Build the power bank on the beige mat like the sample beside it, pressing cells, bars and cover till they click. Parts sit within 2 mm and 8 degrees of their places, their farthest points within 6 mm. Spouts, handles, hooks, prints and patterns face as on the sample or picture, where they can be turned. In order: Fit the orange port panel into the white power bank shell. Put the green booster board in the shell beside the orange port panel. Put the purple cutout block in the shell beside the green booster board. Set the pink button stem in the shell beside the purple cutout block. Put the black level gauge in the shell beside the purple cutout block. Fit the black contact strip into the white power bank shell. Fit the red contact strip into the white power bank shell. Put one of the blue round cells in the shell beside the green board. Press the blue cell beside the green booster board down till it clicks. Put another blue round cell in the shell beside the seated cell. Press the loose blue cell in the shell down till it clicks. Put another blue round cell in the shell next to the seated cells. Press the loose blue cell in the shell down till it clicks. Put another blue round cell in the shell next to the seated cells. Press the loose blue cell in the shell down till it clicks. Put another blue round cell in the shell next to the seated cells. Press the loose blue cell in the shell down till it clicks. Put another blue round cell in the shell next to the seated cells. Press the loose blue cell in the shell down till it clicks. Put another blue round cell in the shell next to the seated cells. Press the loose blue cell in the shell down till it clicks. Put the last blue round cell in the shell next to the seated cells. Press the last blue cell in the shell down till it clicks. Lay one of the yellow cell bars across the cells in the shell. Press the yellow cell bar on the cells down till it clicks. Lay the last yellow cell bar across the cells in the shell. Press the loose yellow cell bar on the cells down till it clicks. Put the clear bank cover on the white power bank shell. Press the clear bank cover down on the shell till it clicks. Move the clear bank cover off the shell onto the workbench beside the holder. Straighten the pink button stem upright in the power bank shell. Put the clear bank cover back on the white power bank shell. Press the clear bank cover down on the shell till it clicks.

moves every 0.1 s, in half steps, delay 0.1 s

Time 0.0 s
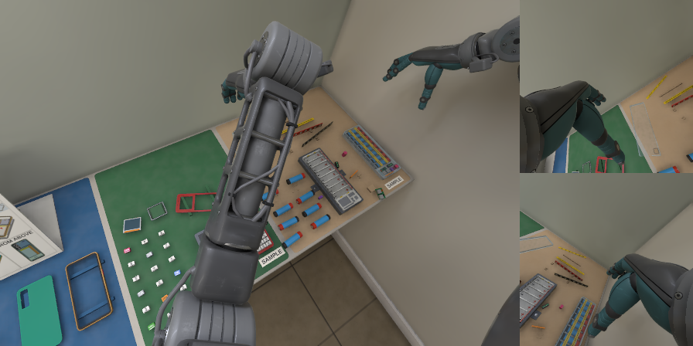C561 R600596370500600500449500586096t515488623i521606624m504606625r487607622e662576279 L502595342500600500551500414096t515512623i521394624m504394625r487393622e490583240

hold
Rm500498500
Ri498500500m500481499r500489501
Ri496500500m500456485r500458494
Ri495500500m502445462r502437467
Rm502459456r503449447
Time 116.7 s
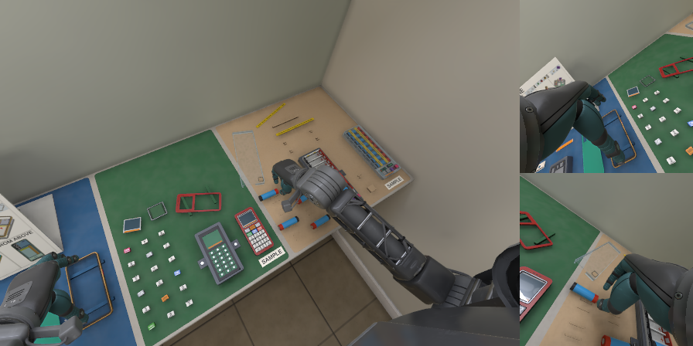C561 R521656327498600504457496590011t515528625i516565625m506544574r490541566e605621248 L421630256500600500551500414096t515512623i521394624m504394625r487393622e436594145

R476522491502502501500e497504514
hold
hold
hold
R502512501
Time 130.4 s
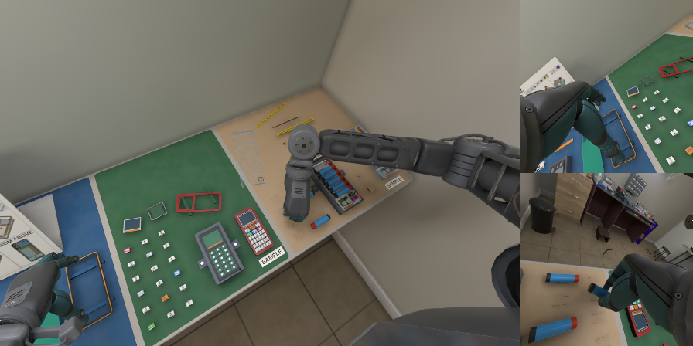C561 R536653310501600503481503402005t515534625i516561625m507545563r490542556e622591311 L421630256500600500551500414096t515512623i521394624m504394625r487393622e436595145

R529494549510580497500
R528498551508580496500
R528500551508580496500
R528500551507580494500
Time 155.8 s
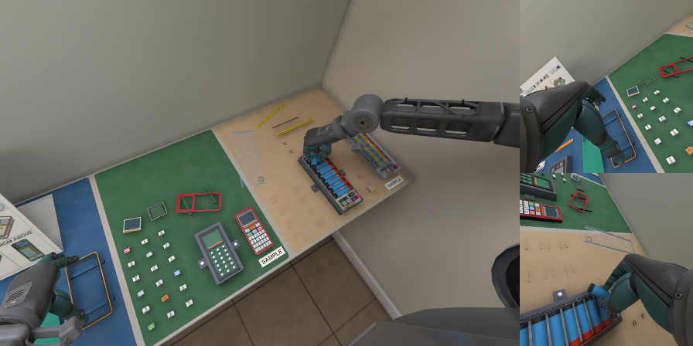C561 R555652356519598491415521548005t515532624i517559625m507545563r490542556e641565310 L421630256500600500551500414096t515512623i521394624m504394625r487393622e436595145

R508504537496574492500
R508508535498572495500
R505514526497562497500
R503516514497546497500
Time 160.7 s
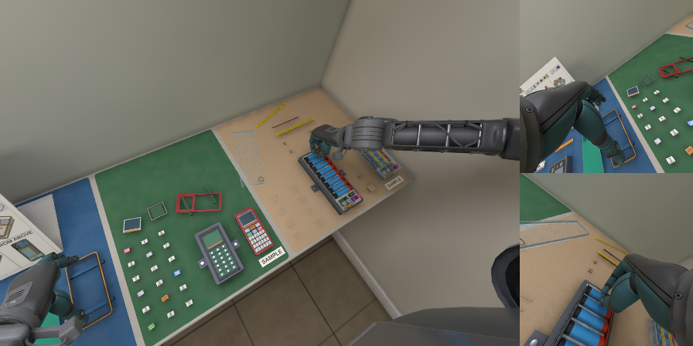C561 R557655362500600501449499586006t515531624i516560625m506543572r490541564e644566306 L421630256500600500551500414096t515512623i521394624m504394625r487393622e436595145

Ri499505501m500500502r500499502
Ri499503500r500500501
Rt500495501i499507501
Rt500483502i499520502
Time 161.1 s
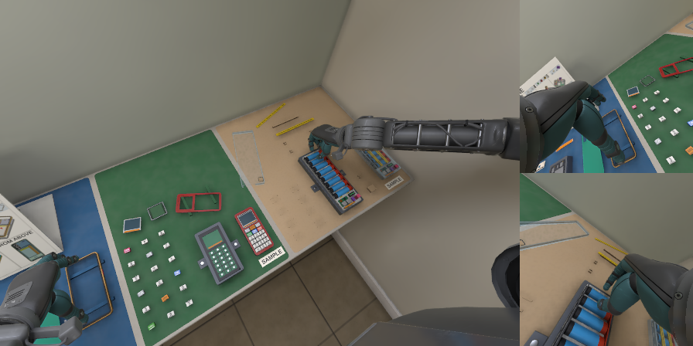C561 R557655362500600501449499586012t515528624i515565625m506543574r490540566e644566306 L421630256500600500551500414096t515512623i521394624m504394625r487393622e436595145

Rt500470501i499532500
Rt500466498i500532497
Rt500475497i501521497
hold
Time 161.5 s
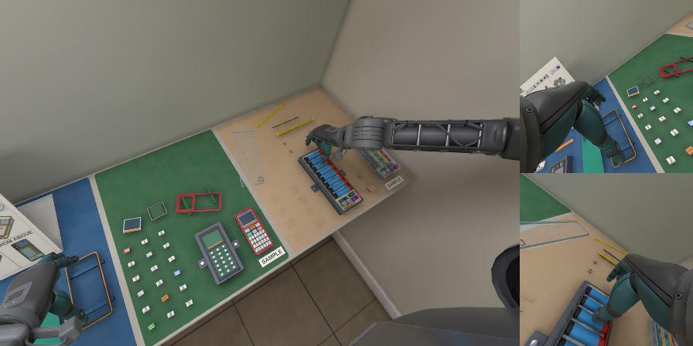C561 R557655362500600501449499586061t515495625i515600625m506543574r490540566e644566306 L421630256500600500551500414096t515512623i521394624m504394625r487393622e436595145

hold
hold
R496498505t500505501i499495501
R492494510t500515501i499488501
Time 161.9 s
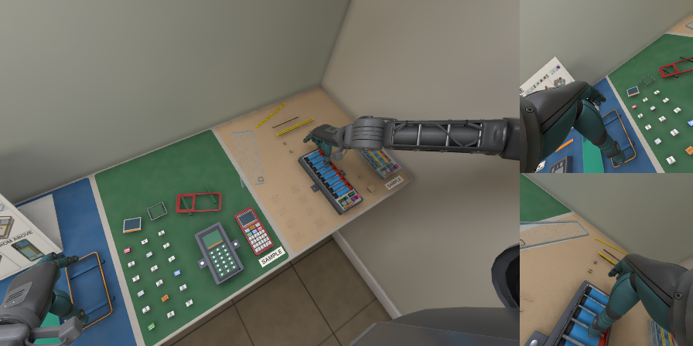C561 R557655362501600501449499586069t515489623i515602625m506543574r490540566e644566306 L421630256500600500551500414096t515512623i521394624m504394625r487393622e436595145

R487496517t500516499i500488500
R486498520t500513496e488510510
R483500523t500510489i500492489
R481500529502500501500t501511484i501489482
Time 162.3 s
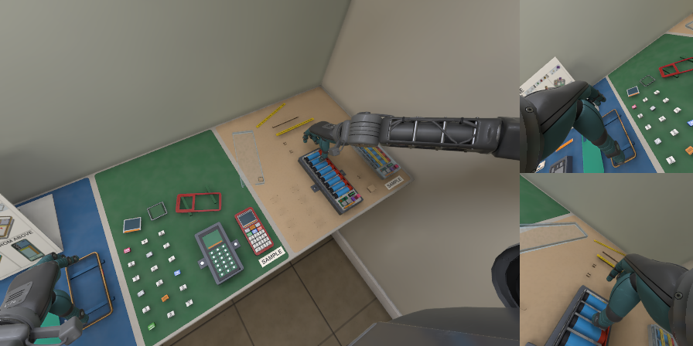C561 R554655365500600501449499586045t515506621i515589625m506543574r490540566e641569308 L421630256500600500551500414096t515512623i521394624m504394625r487393622e436595145

R480500531t501510487i501490484
R478500530t501513492i501491491
R478500530502500501500t501510497i501490498
R478500530t501512499i501488500
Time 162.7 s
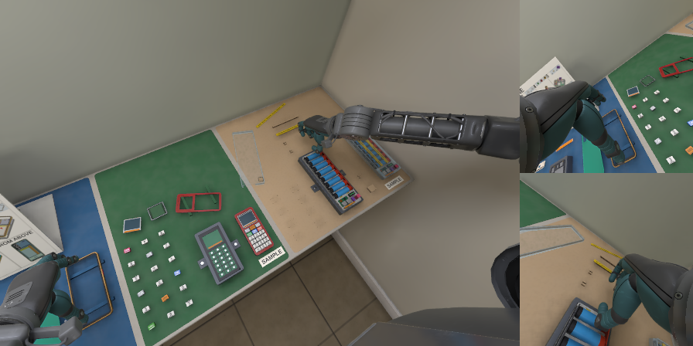C561 R549655373500600502449499586021t517522607i517573607m506543574r490540566e637574310 L421630256500600500551500414096t515512623i521394624m504394625r487393622e436595145

R480500531i501493500
R478500530i500495500
R478500530502500501500t500497501i500499500
R478500530t500494500i501495499m500500499r500500498
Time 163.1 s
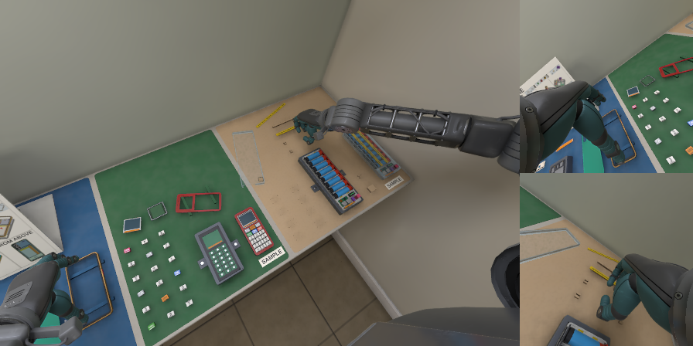C561 R545655378500600502449498586009t517530606i517565608m506543574r490540566e632578312 L421630256500600500551500414096t515512623i521394624m504394625r487393622e436595145

R480502531t500501500i500498500m500500501r500500501
R480502531t500500499m500500501r500500501
R479502528502500501500t500504499i500498499m500500498r500500499
R479504528t500500499i500499500m500501500r500501500
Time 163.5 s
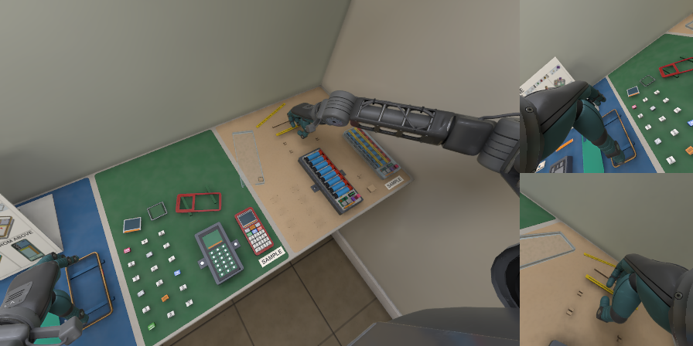C561 R541655385500600502448498586010t517528606i518563608m506543574r490540566e626581315 L421630256500600500551500414096t515512623i521394624m504394625r487393622e436595145

R481510527t500502499i500497499m500500499r500500498
R483512523t500501501i500501501m500500502r500500501
R487516519502500501500
R491518514
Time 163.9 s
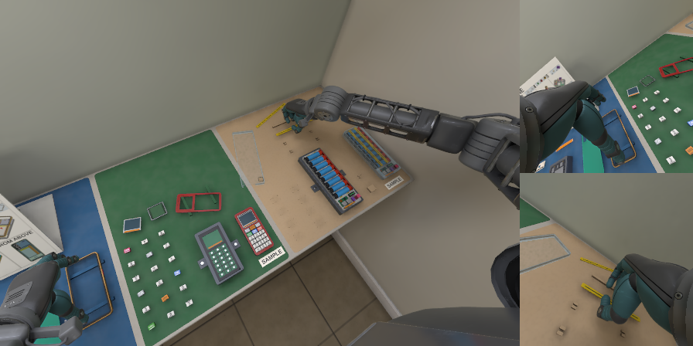C561 R537657390499600503448497586008t517530606i518562608m506543574r490540565e621585316 L421630256500600500551500414096t515512623i521394624m504394625r487393622e436595145

R494518511
R495518507
R499516504
R500514500
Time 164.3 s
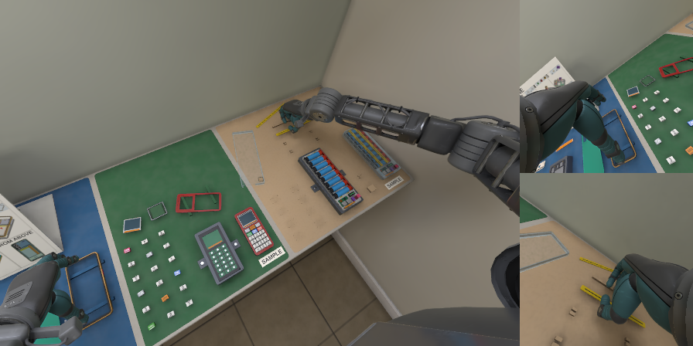C561 R535661392499600504448496586008t517530607i518563608m506543574r490540566e618587317 L421630256500600500551500414096t515512623i521394624m504394625r487393622e436595145

R500508500
hold
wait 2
R500500500
R500506500
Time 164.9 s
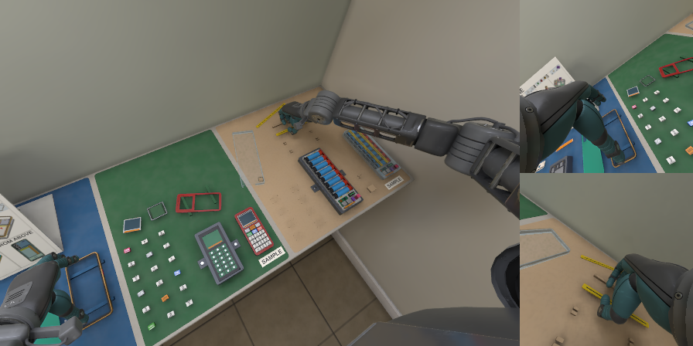C561 R535662392499600504449496586008t517530607i518563608m506543574r490540566e618587316 L421630256500600500551500414096t515512623i521394624m504394625r487393622e436595145

R502518501501500503500
R500526500
R502524501500500500500
R500516500
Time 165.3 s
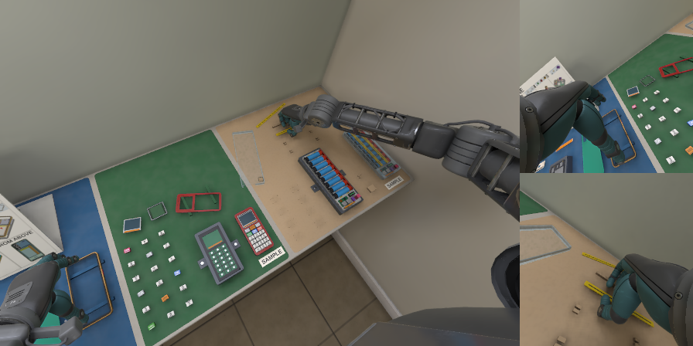C561 R535666393498600504448496586008t517530607i518563608m506543574r490540566e616589316 L421630256500600500551500414096t515512623i521394624m504394625r487393622e436595145

R502508501
Re499494504
hold
hold
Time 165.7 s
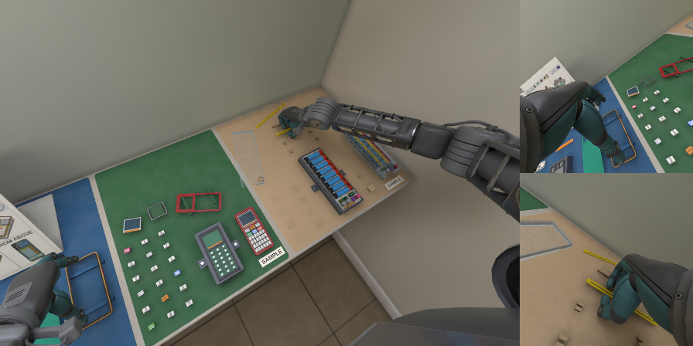C561 R536667393498600504449496586008t517530607i518563608m506543574r490540566e616588316 L421630256500600500551500414096t515512623i521394624m504394625r487393622e436594145

hold
Rt500505500i500495500
hold
Ri500495500
Rt500502500i501494500
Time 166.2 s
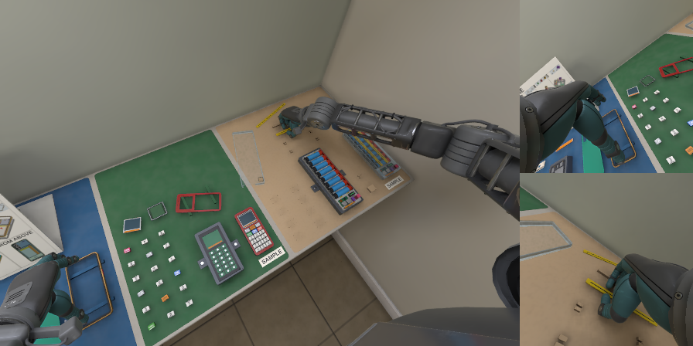C561 R535667393498600504448496586002t517534607i518559608m506543574r490540566e616588316 L421630256500600500551500414096t515512623i521394624m504394625r487393622e436594145

hold
Rt500497499i501494499
Rt500500498i500498498m500500499
Rt501502498m500500497r500500497
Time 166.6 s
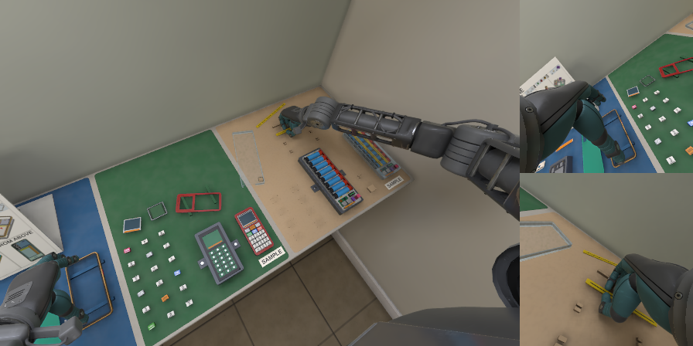C561 R535667393498600504448496586001t517533607i519555609m506543574r490540566e616588316 L421630256500600500551500414096t515512623i521394624m504394625r487393622e436594145

Ri500498498
Rt501503499i501497498m500500497r500500497
Rt500502499m500500497r500500497
Rm500500497
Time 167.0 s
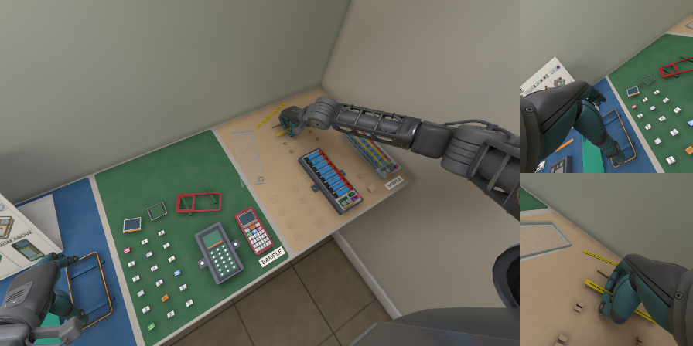C561 R535667393498600504448496586000t518534606i519555608m506543570r490540562e616588316 L421630256500600500551500414096t515512623i521394624m504394625r487393622e436594145

Rm500500497r500501497
R498496499
R498486499
R502470494500514500500
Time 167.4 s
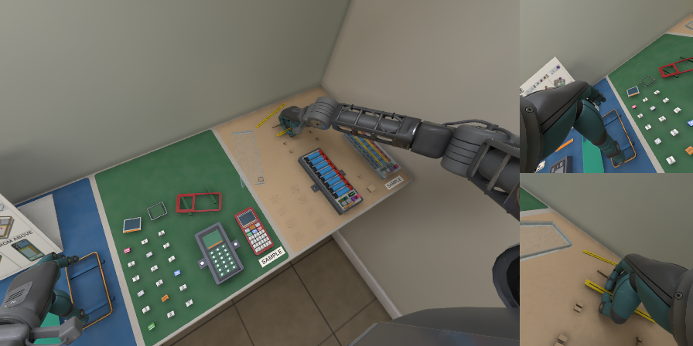C561 R535667392498600504448496586000t518534606i519555608m506543568r490541559e616588316 L421630256500600500551500414096t515512623i521394624m504394625r487393622e436594145

R511450483498542499500
R522446463496564499500i500497499m500501499
R532458442498574499500
R543476426498578499500e519514477
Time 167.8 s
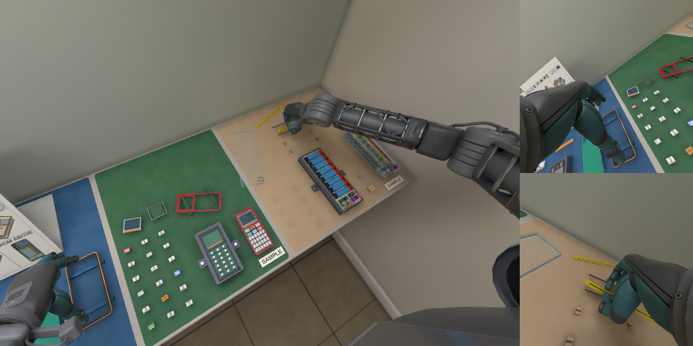C561 R539657387499600503479497598000t518534606i519555608m506544567r490541559e621589312 L421630256500600500551500414096t515512623i521394624m504394625r487393622e436594145

R547490419498580499500e511518476
R549498420498580499500e501526475
R547502419498580499500e495530474
R546502417496580499500
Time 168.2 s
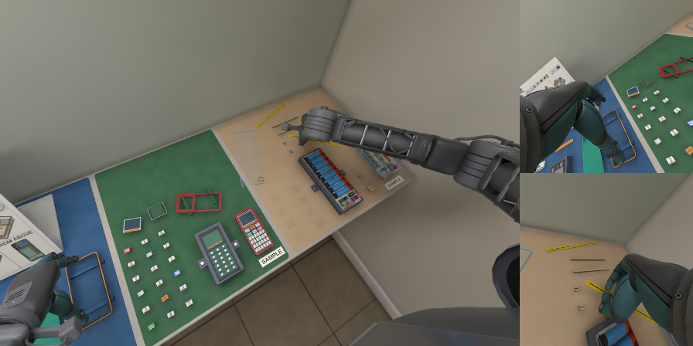C561 R548655370499600503537498593000t517534606i519555608m506544566r490541559e623594307 L421630256500600500551500414096t515512623i521394624m504394625r487393622e436594145

R547500419496580499500
R541508430498572499500
R530520449498558499500
R516522468498538499500
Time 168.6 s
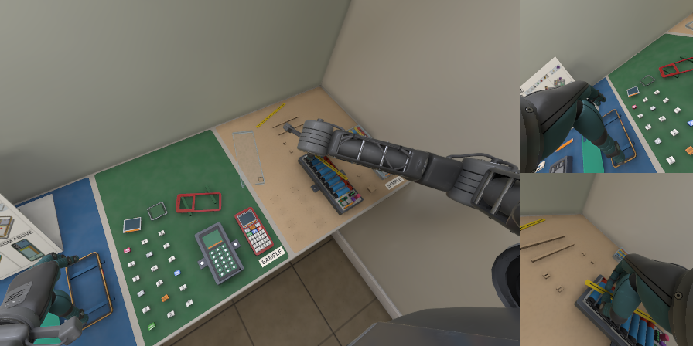C561 R557656355500600502579499561000t517534606i519555608m506544566r490541559e620601301 L421630256500600500551500414096t515512623i521394624m504394625r487393622e436594145

R507514488498518499500
hold
R500500500
hold
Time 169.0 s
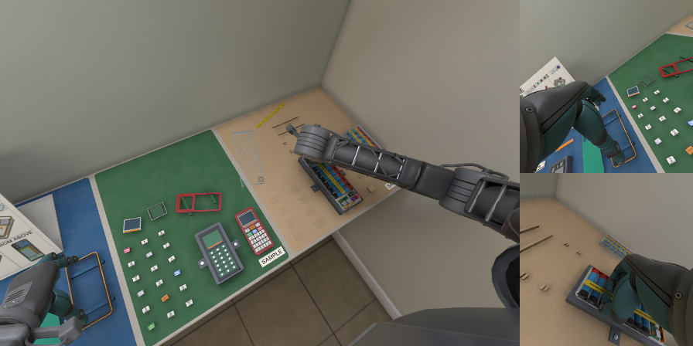C561 R559658352500600501586500550000t517534606i519555608m506544566r490541559e619603299 L421630256500600500551500414096t515512623i521394624m504394625r487393622e436594145

R500500500501500498500
R502502501503504499500
R502504501502506501500
R501508498
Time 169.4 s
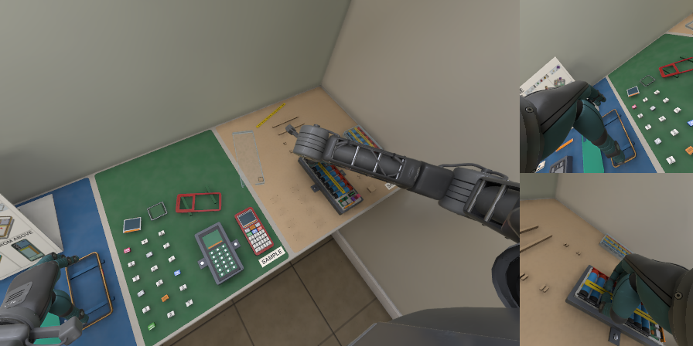C561 R559658352500600502587499549000t517534606i519555608m506544566r490541559e619603299 L421630256500600500551500414096t515512623i521394624m504394625r487393622e436594145

R501510498
R500510500
R500506500
hold
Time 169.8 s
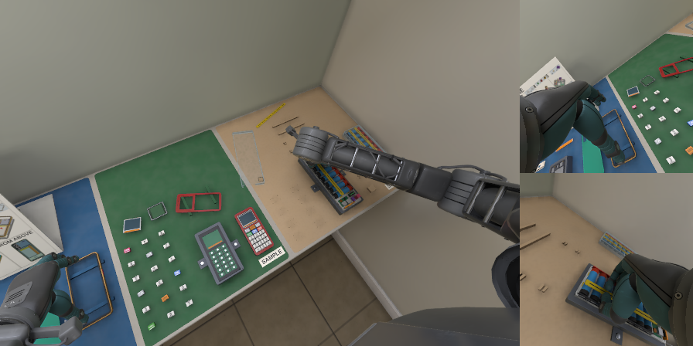C561 R559660352500600502588499548000t517534606i519555608m506544566r490541559e618603299 L421630256500600500551500414096t515512623i521394624m504394625r487393622e436594145

hold
Ri500498499
Rt501500500i500499500
Rt500498500i500502500
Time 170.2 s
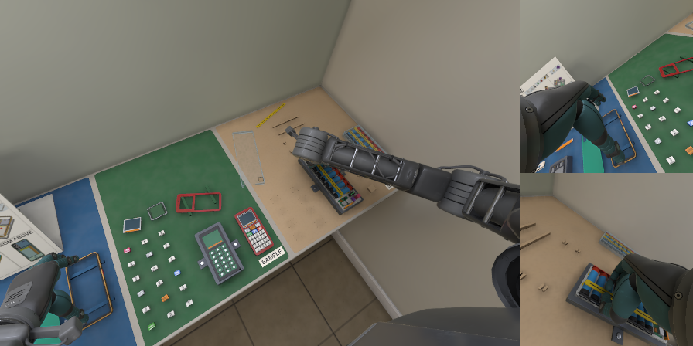C561 R559660352500600502588499548000t518534606i519555608m506544566r490541559e618604299 L421630256500600500551500414096t515512623i521394624m504394625r487393622e436594145

Rt500495501i500505500
Rt500493501i499509500m500500502r500500502
Rt500497500r500499504
Rm500499505r500499505
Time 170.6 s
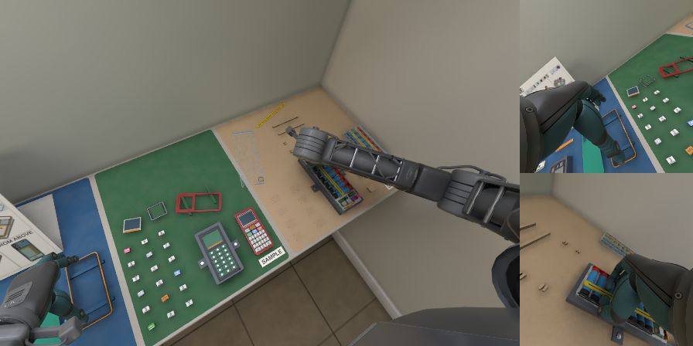C561 R559660352500600502588499548011t518529607i518564608m506544568r490541562e618603299 L421630256500600500551500414096t515512623i521394624m504394625r487393622e436594145

Rm500499505r500499504
Rt500501500m500500505r500500503
Rm500500503
R500496500
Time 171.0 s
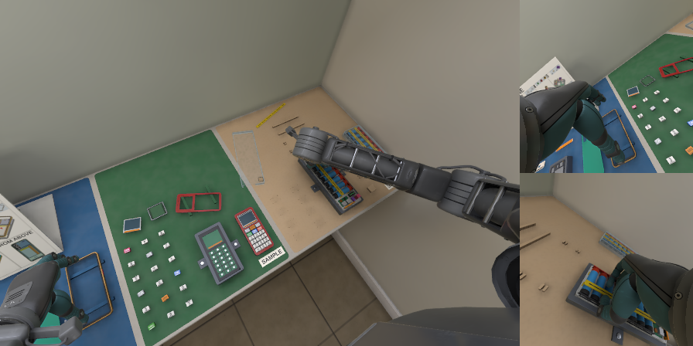C561 R559660352500600502588499548009t518530607i518564608m506543574r490540566e618603299 L421630256500600500551500414096t515512623i521394624m504394625r487393622e436594145

R500488500
R500488500e504492508
R500494500
hold
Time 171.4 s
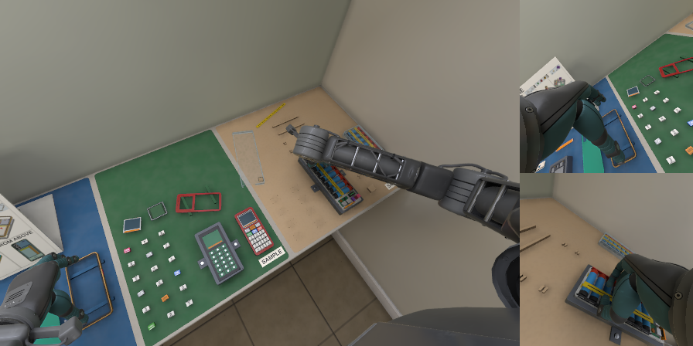C561 R559658352500600502588499548009t518530607i518564608m506543574r490540566e619602300 L421630256500600500551500414096t515512623i521394624m504394625r487393622e436594145

R500500500
hold
R501500498500484500500t499489500i499511499
R505500491500454500500t499488501
R510500485500428500500
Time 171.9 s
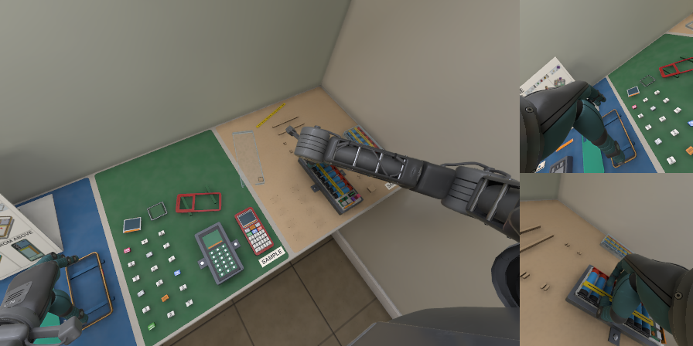C561 R559658351500600502579499561021t517522607i517572608m506543574r490540566e623600300 L421630256500600500551500414096t515512623i521394624m504394625r487393622e436594145

R513500483500412500500t499497500
R511498483500404500500e584404510
R510498480501402498500e576390513
R511498481500402500500t500500499
